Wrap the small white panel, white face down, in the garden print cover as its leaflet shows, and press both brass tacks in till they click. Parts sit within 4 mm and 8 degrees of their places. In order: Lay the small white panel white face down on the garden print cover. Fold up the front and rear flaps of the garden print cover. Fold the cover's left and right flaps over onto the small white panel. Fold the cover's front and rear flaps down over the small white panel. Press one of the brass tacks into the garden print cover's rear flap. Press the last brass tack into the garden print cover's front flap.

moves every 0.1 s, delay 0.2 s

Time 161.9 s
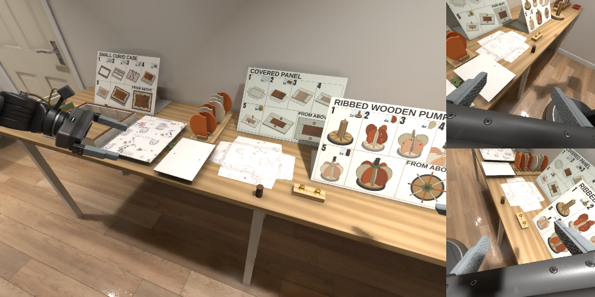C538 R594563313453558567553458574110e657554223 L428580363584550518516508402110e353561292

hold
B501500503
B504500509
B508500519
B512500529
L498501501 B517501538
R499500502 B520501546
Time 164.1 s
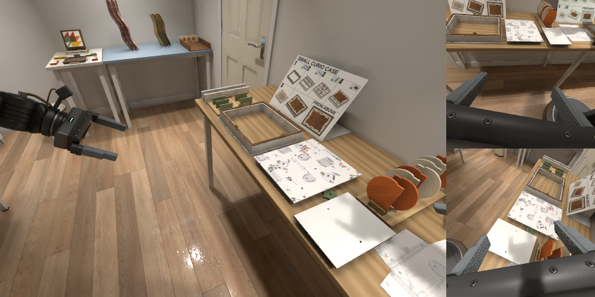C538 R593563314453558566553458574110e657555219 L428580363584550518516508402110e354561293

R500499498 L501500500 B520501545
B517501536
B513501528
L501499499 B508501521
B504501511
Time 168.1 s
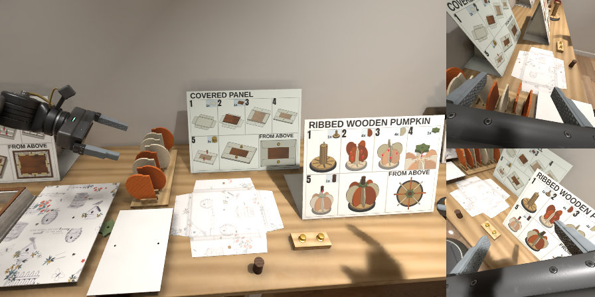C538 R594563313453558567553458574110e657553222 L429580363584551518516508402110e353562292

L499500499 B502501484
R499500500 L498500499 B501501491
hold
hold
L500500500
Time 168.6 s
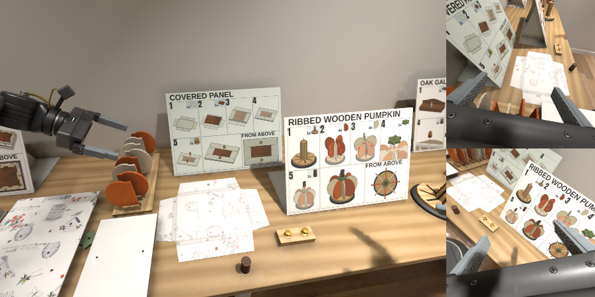C538 R594563314453558567553458574110e657553223 L428580363584551518516508402110e353561292

hold
hold
R495501502499500502460 L503500500499500500460 B500500500
R487502505498501505460 L507500500498501500460
R475503510496501510460 L511500501498501501460
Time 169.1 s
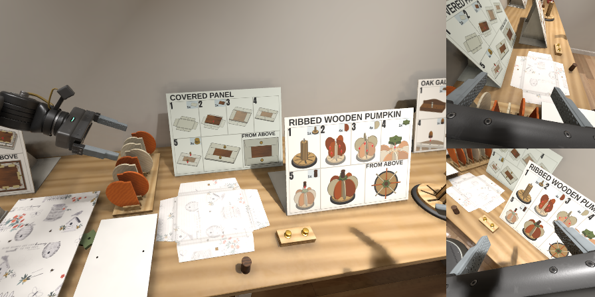C538 R594563314453558567553458574110e657554223 L428580363584550518516508402110e353561292

R465504514494502515460 L514500501497502502460
R457506517492502519467 L519500501496502502460
R452508519491503521500 L522499501495503503460
R450510519490503521500 L526499501495503504460e516493521
R450512518489503521500 L529499501495503505461e517488522
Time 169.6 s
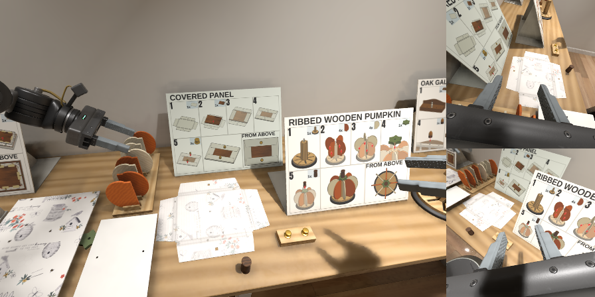C538 R578566320442552563563480575044e655564240 L436580364584553513513503401054e356562297

R450515516487502521500 L531500501495502506500e518485521
R451517515485502521500 L531499501496502507500e518480522
R452519514483502521500 L530500502496502509500e521478523
R452521512482502521500e471537528 L530500502497501510500e523478522
R453522510480501520500 L530500502498500511500e524478522
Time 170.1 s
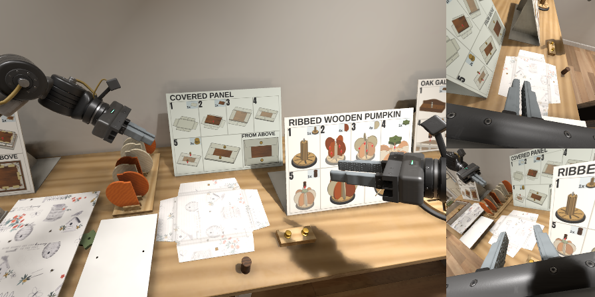C538 R552573328427541555566521572044e645579262 L450580364578562504509496400005e365555308

R452522507479501519500 L530499502499500511500e525473520
R452523503479500516500 L528501501499499511500e527474518
R451521502480500514500 L528499503500498511500e528471516
R450520500481500511500 L526500503501497511500e528473514
R450519498482500509500 L523500503502497511500e527476512
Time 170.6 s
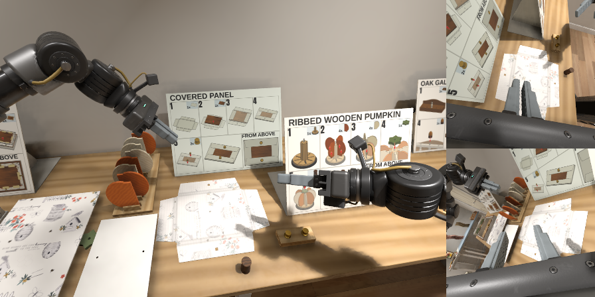C538 R528584332416533542553564556044e629596275 L465580365565576502510494401005e378543319

R450519496484500507500 L519500502502498509500e525480510
R449519496485500506500 L515499501502498507500e520483507
R450519496486500504500 L510500501502498505500
R450519495487500503500 L508500501501499504500
R451520494488500503500 L504500501501499503500
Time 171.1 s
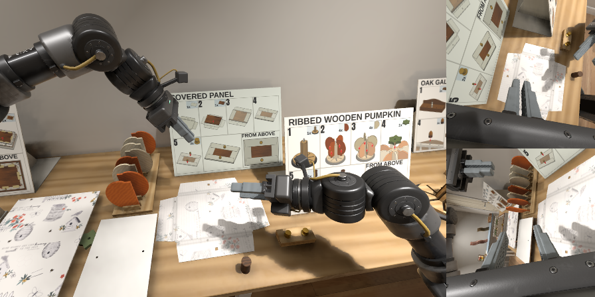C538 R502594331411532533542584533044e609608285 L475580367552585507515499401005e390532325

R451521493489500502500
R452521493490500501500 L500500499500500500500
R452520492490500501500
R455519493491500501500
R461518493492500501500
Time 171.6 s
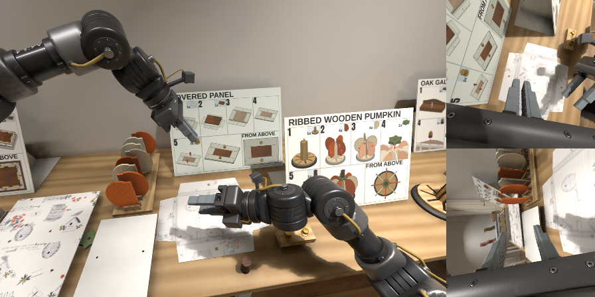C538 R477604328410535525539591516044e587615290 L477580367549587508516500401005e394530326

R472513495494500500500 L501499500
R483508497497500500500
R492503499
hold
hold
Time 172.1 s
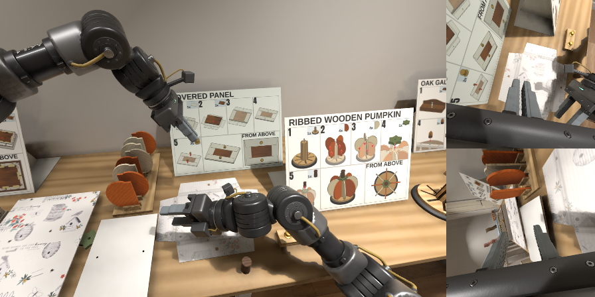C538 R462611326409536521538592506044e572620290 L477580367549587508516500401005e394530326

hold
R498505500
R496511501
R493517502499501500500
R491520504
R490522504
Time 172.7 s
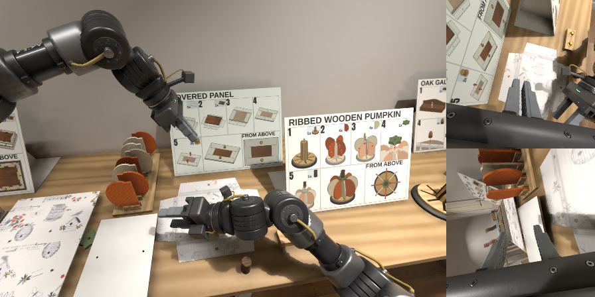C538 R460613326409536521538592506044e571621289 L477580367549587508516500401005e394530326

R490523504
R488522504
R486520504
R483514504
R482510503e482504496
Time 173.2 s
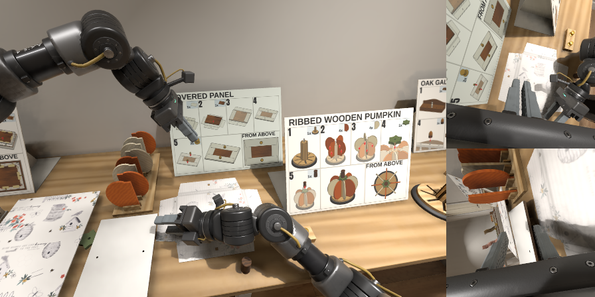C538 R454625328409536522538592505044e567625285 L477580367549587508516500401005e394530326

R481505503
R482502504
R485499504
R488499503
R493499501
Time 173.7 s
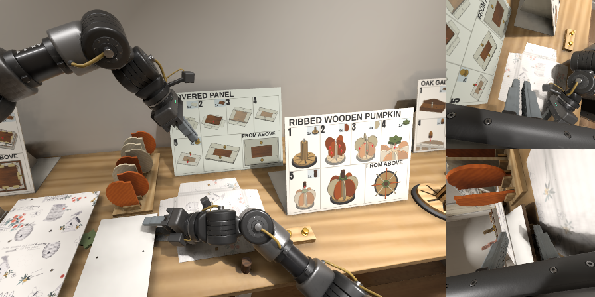C538 R446629330409536522538592505044e559626284 L477580367549587508516500401005e394530326

hold
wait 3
R500499500500501500460
R499498500500501500460
R499496500500500500460
R498494500500500500460
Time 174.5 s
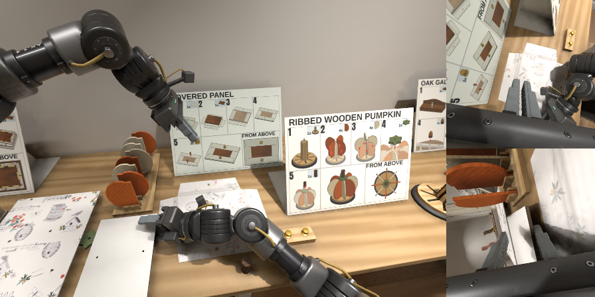C538 R443628331410536522538592505044e556625284 L477580367549587508516500401005e394530326

R498490500
R497488499
R498490499
R498491500
R498491500
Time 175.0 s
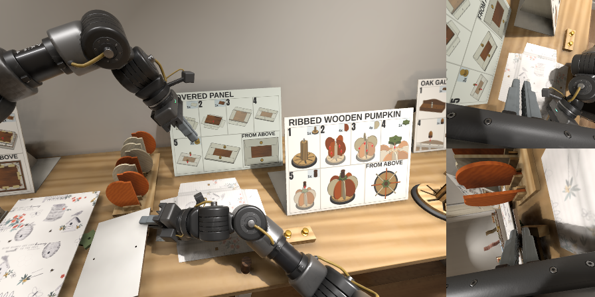C538 R442624331409535523537593505007e555624286 L477580367549587508516500401005e394530326

R498490501
R498483500
R499479499
R500484499
hold
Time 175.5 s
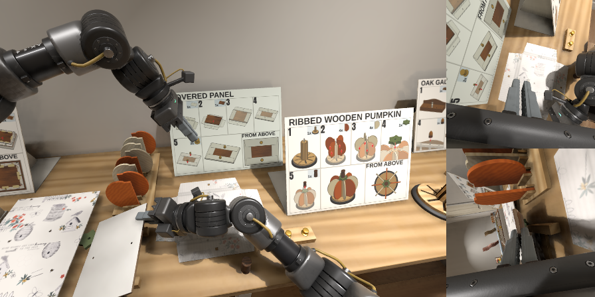C538 R440618330410537523539592505005e553621289 L477580367549587508516500401005e394530326

hold
hold
R501495497501499499500
R501489494504499498500
R502479488507498495500
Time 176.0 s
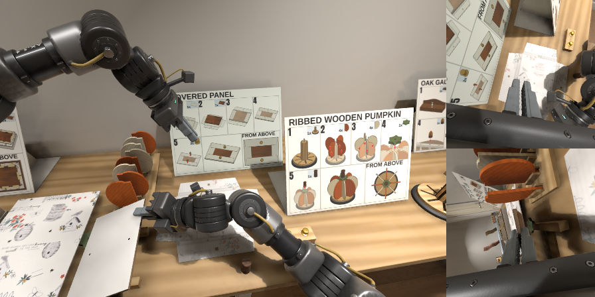C538 R440614330410537523539592505005e553619291 L477580367549587508516500401005e394530326

R503471483510496492500
R504462479513495489500
R505457478515495487500
R507454479517494485500e492427543
R509454481519493484500e499403546
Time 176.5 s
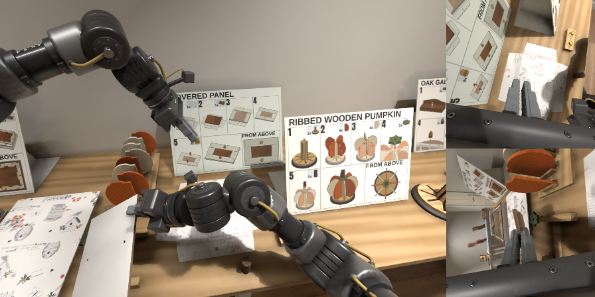C538 R442603324413543524548586520005e552610298 L477580367549587508516500401005e394530326

R512457486521493483500e504387540
R515460492522492482500e504387526
R519465500522492482500e502410512
R521471508522492482500e499435503
R523478517523493483500
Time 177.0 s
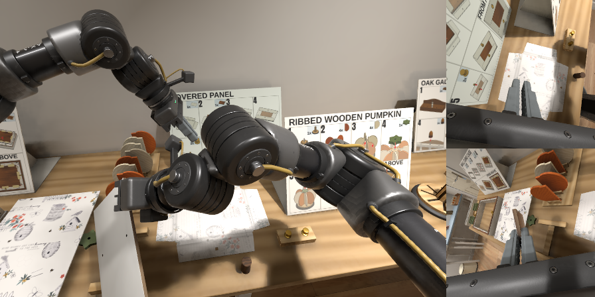C538 R448580316425557533565553555005e551564317 L477580367549587508516500401005e394530326

R525484523523493483500
R527492528523492483500 L500501500
R527496532523492483500
R526502534523493483500
R525507533523493483500
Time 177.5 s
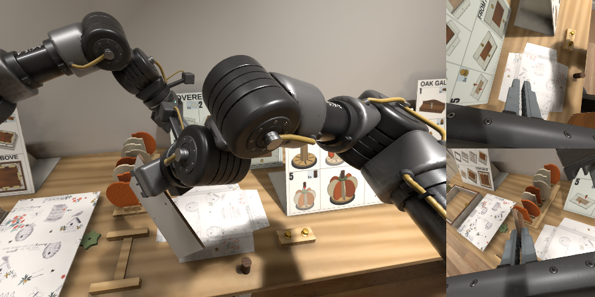C538 R460572326438562549565505576005e555542318 L477581367549587508516500401005e394530326

R524513530523493483500
R522518526523492483500
R518524520523492483500
R514529513523493483500
R511535504523493483500
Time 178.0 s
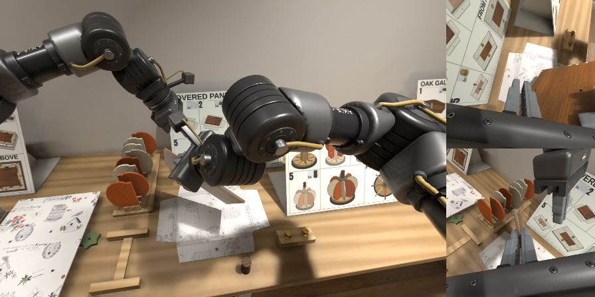C538 R472578342448555565548456576005e563543318 L477581367549587508516500401005e394530326

R507540496523493483500
R503544489522493484500
R500543485520494485500
R498534485514495489500e473518497
R496524487510496493500e490542494
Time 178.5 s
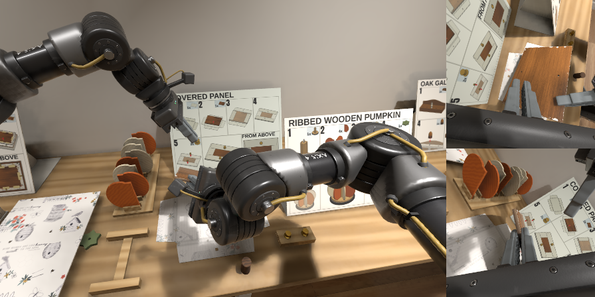C538 R476597341453540579521419554005e562556319 L477581367549587508516500401005e394530326

R497518491507498494500e505559492
R500518492507499495500e505543492
R501518490507498495500e498511498
R497523486509496493500e487498499
R495527484511496492500e481499499
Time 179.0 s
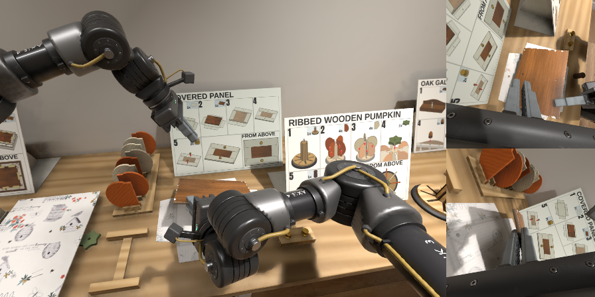C538 R474609335453533582508409541005e557575316 L477580367549587508516500401005e393530326

R496524486510497493500e483501498
R499516491506499495500e490501499
R500508495e495500500
Re498500501
R500500499
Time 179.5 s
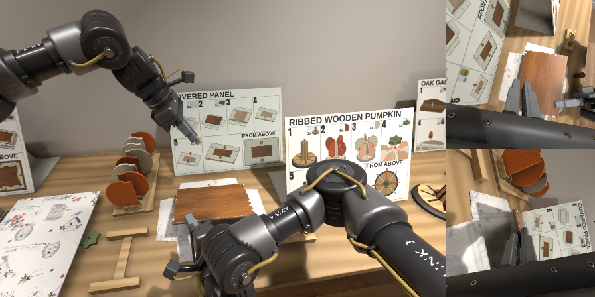C538 R473619329453526584497404528005e551575315 L477580367549587508516500401005e394530326

hold
R501499500501499500500
hold
hold
R499500500
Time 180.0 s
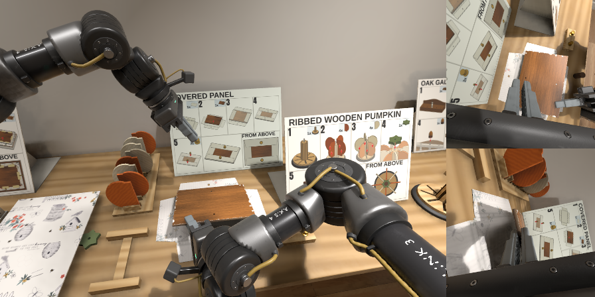C538 R473619329452526584496404527005e550574316 L477580367549587508516500401005e394530326

hold
R500503500
R500507501
R500511502
R499513502500499499500
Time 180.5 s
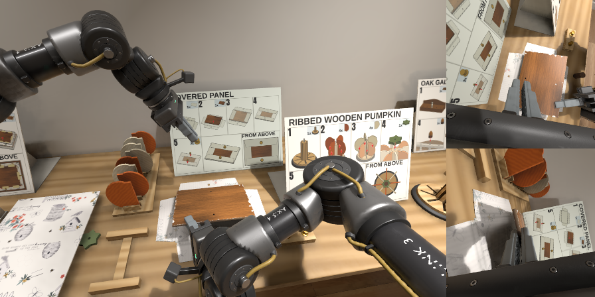C538 R473620329452526584496404527005e549573316 L477580367549587508516500401005e394530326

R500513502
R500511502
R501507502
hold
hold
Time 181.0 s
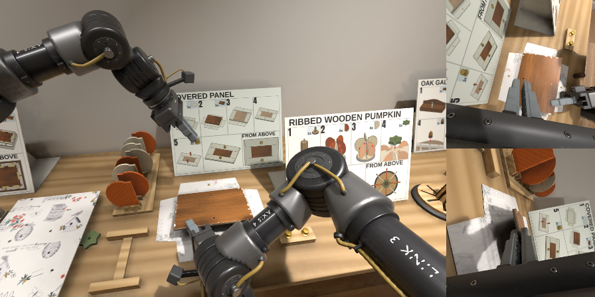C538 R473626330451526583495404527005e541567315 L477580367549587508516500401005e394530326

hold
R500500500500500500525
hold
hold
hold
hold
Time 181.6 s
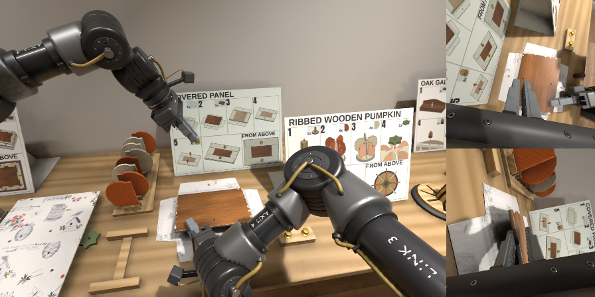C538 R473627330451526583496404527025e540567315 L477580367549587508516500401005e394530326

R500501500498500500500
R500502500495500500500
R499503500491499499500
R499505500488500498500e475449496
R501506501485500497500e487441497
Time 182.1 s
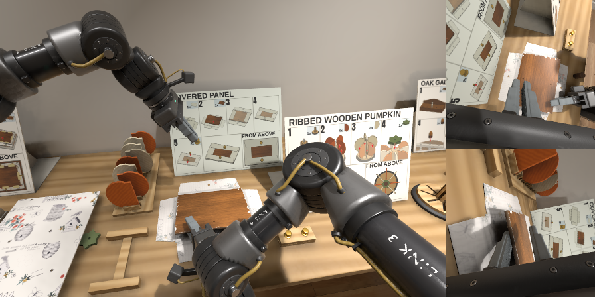C538 R473627330451530582496405532030e539565315 L477580367549587508516500401005e394530326

R501507500482500497500e502450499
R501507499481499498500e513464501
R500505499481499498500e522478504
R499504497481499497500e529490506
R500503495481500497500e532500507
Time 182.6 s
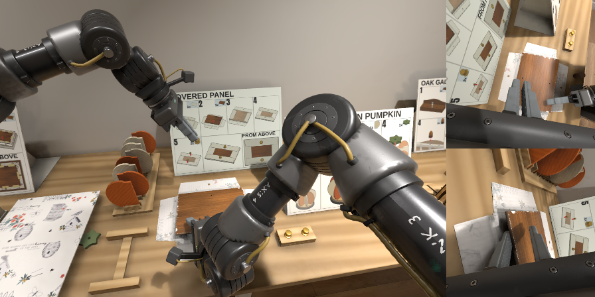C538 R473630331452553570492418556030e535541314 L477580367549587508516500401005e394530326

R501503492482500498500e529507507
R502502490484500498500e525508505
R502501491488499498500e519509504
R501501493492500499500e513508502
Re507506501
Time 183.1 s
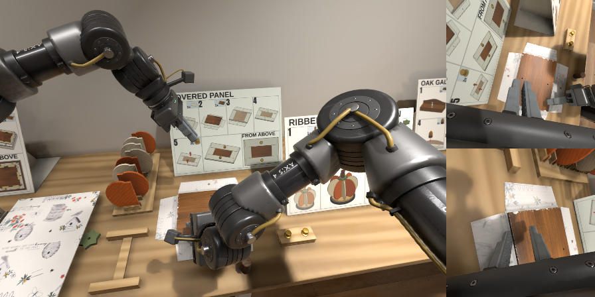C538 R473632328455572553489437577030e549541317 L477580367549587508516500401005e394530326

R500500499499500500500
hold
hold
hold
R501499498498500500478 L501504502500500500494
R502498497496500500500 L502510505500500501500
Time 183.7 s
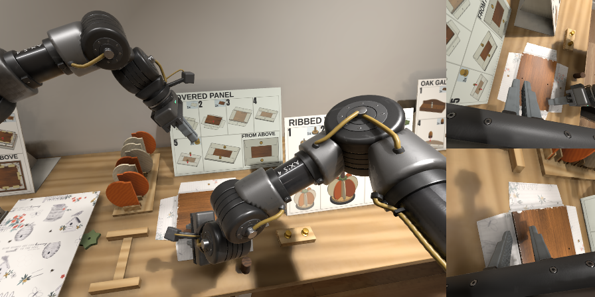C538 R474633326456576547488443581030e552544318 L477580367549587508516500401005e394530326

R504496495493500500500 L504521509500500502500
R505495494491500500500 L507530514500500503500
R507495491489499499500 L508539518500501504500
R509495489487499499500 L509543520501501505500
R513497486484500500500 L509546520501501505500
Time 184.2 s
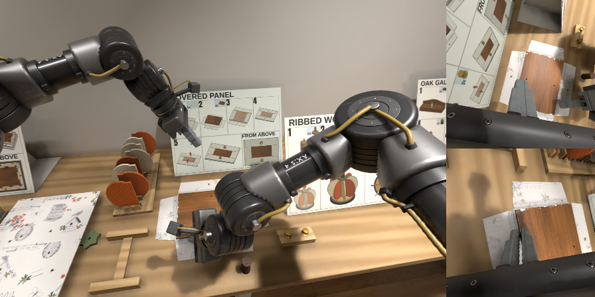C538 R475631324456581539488451587006e555542318 L479590372547588507515500401000e397533328

R516499484483500500500 L509546520501500505500
R518501483483500500500 L509545520501500504500
R518502483483499499500 L508543519501500504500
R518503483483499499500 L506538515501500503500
R518504484484500500500 L504532510501500502500
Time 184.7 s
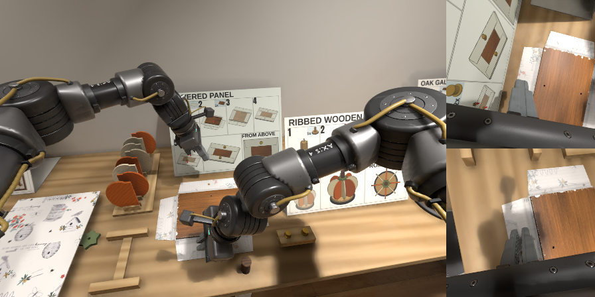C538 R483630316456589516487477596006e566540318 L483613382540592507514502401000e410543334

R516506486486500500500 L502528506
R512507488489500500500 L502527503500500501500
R507508492493500499500 L501526502
R504508496496500499500 L500525500
R502508499 L499520500
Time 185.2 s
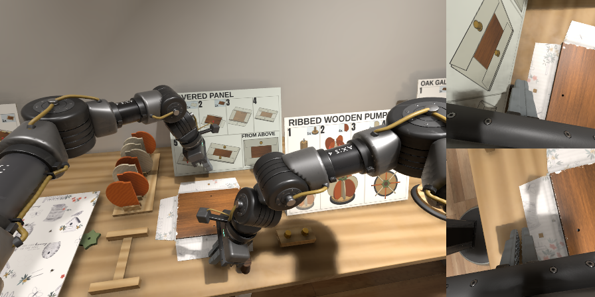C538 R490633309457590494487500599006e576544317 L485629386537593507514502401000e418551336

R501507499 L500514499
R500506499 L500508500
R500505500 L501506500
L500504500
hold
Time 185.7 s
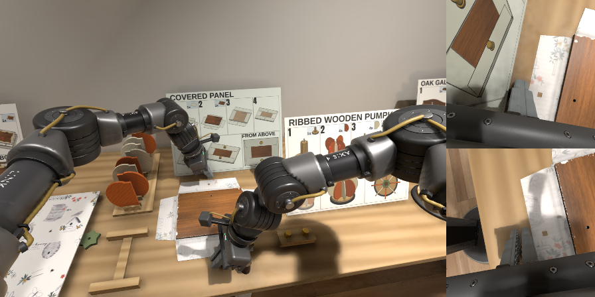C538 R491637309457590492487503599006e577547318 L485637386537593507514502401000e419557337

hold
R500502502 L500502498
R500500503 L501501497
R499500504 L501501495
R499500505 L501501494
hold
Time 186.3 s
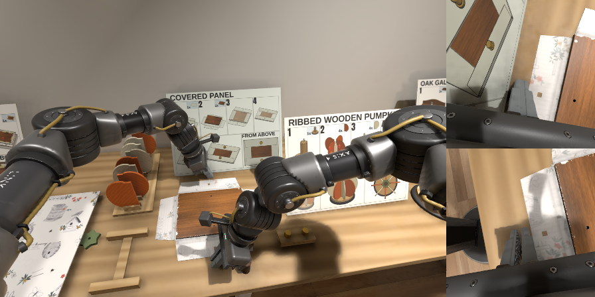C538 R491637309457590492486503599006e577547318 L485637386537593508514503401000e419557337

R500499501 L501500497
R500496500 L500496498
R500493500 L500493499
R500494499 L500494502
R501498496 L500498504
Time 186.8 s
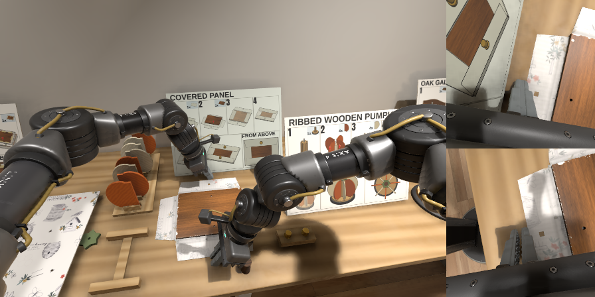C538 R491636310457590491486503599006e577547317 L485636384537593508514503401000e418557336

R501504496 L500504503
R500507498 L500507502
R499505502 L500506498
R499501504 L500501496
R500498504501500500500 L501499495499500500500
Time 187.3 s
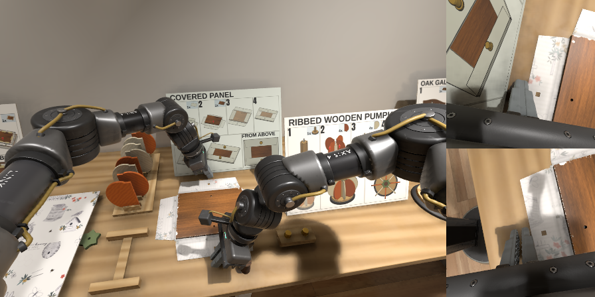C538 R491636309457590492487503599006e577547318 L485636385537593507514503401000e419557336

R500496502504500501500e499493499 L501497497496500500500
R500494501508500502500 L501494499492500499500
R500492502512500502500 L500492498488500498500
R500489503514500502500 L500489497487500498500
R500490503513500501500 L501489496488500499500
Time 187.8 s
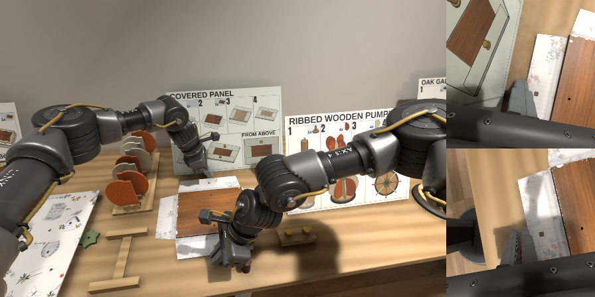C538 R491634310456590496486498599006e577544317 L485634384537593503514497401000e420555337

R499493502508500501500 L501492497492500499500
hold
hold
R500500501
hold
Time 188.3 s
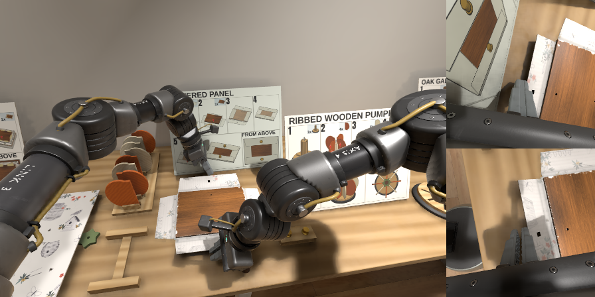C538 R490630311454588511487481597006e576541317 L485630383540591488514481403000e429553338

R501499501501500500500 L500499499499500500500
R500495503503500501500 L500495496497500500500
R499491506505500501500 L501491494495500499500
R499489509505500501500 L501489491495500499500
R499489511504500500500 L501489488496500500500
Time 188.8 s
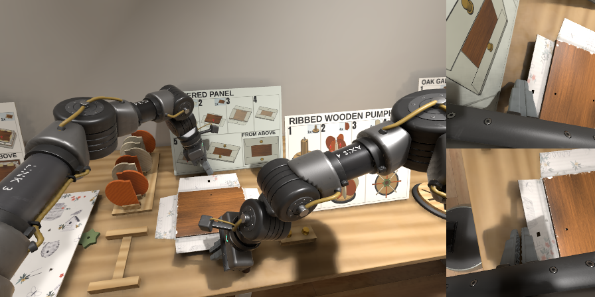C538 R491630311454588512486479597006e576540317 L485630383540591486514479403000e430553337

R498490513 L502490486
R498492515 L502492485
R498494517498500500500 L502495483501501500500
R498496518496500500500 L502497482504501500500
R498499518494500499500 L502501481506500501500
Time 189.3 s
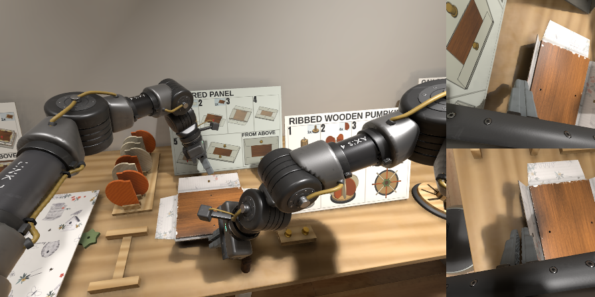C538 R490624317454587517487474596006e577536317 L486624378540590482514475404000e427550338

R498503518493500499500 L503504481506500501500
R497507519494500499500 L503507481506500500500
R498509516494501499500 L502508484505500500500
R500503502494500499500 L500503498506500501500
R502496487493500499500 L498496513507500501500
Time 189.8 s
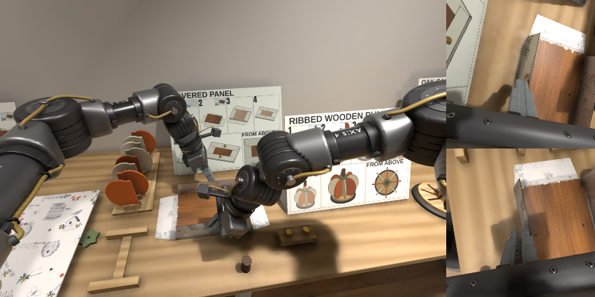C538 R489624326454589509486483598006e577538317 L487624368539592490513484402000e414552336

R503493477493500499500 L497494523507500501500
R504493474493500499500 L497494525507500501500
R503492476492500499500 L497492523508500501500
R502492482492500499500e500491498 L498491518508500501500
R501495490495500499500e499493499 L499494510505500501500
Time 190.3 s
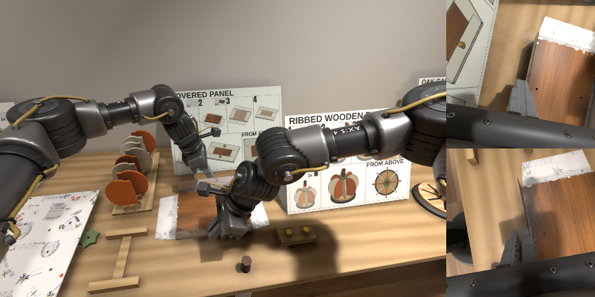C538 R489623320456590498486495599006e577537316 L487624374538593501513495401000e413551335

L499498504
hold
hold
R501500500500500500540 L500500499500500500540
R504499501499500499540 L496499495499500500540
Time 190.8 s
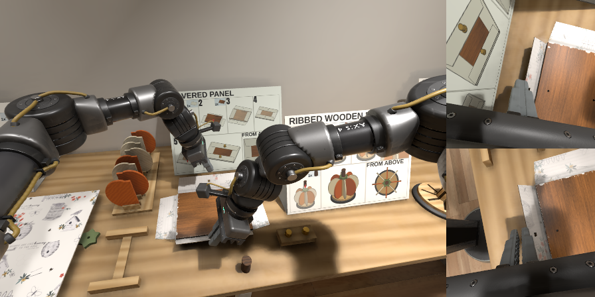C538 R490621315457590492486502599006e577535316 L486621379537593507513503401000e413549335

R509498504498500498540 L491499490498500501540
R516496508497499496540 L483498481496500503540
R522495512497499494540 L476497473494501504540
R529494515496499492540 L469496465492501505540e476488492
R533494516495499490540 L466496461491501506540e474484491
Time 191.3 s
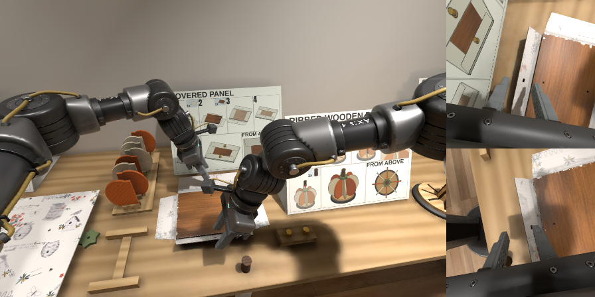C538 R495620318461591489486506599048e579534315 L481621373534594504513499401046e410549335

R537494517494498489540 L466496457490501507540e475481490
R539495518493498489500 L469496455490501506528e478483490
R540498517492498488500 L472497453490501506500e481484490
R541499517493498487500 L474497451490501506500e483484490
R541504515493497486500 L475498450490501506500e484486490
